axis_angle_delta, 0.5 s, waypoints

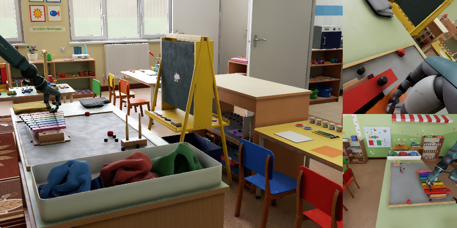R 123 516 86, 1 -1 -100, 11 99 -1, 4, tips 15 32 124, 16 59 125, 6 44 67. Base. Camera 1766 -511 534, -62 74 -25, 76 64 0

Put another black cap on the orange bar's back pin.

position: 0.0 0.0 1.6; rotation: 0.14 0.78 0.62 0.1; gripper: 1.2; thumb: 0.0 -0.5 0.0; index: -0.1 0.7 0.0; middle: 0.0 0.0 0.0
base: 0.0 0.0 0.0
